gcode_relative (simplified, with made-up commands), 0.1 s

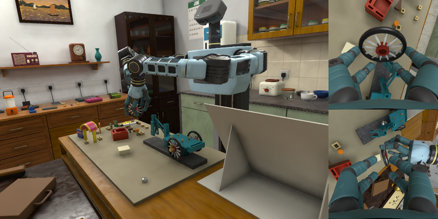R 448 -187 280, 22 64 -74, 31 67 67, 21, tips 18 -19 131, 19 19 131, -19 19 131, -19 -19 131. L 497 -86 187, -13 -36 -92, -95 -21 22, 81, tips 18 47 131, 19 -50 131, -19 -26 130, -19 27 130. Base. Camera 979 729 404, -60 -77 -23, -78 62 -6

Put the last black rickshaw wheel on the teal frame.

T1 G91 G1 X0.0 Y0.0 Z0.0 A0.0 B0.0 C0.0 S21.4
T2 G91 G1 X-4.2 Y-4.3 Z4.2 A-0.7 B-1.5 C-5.5 S66.0
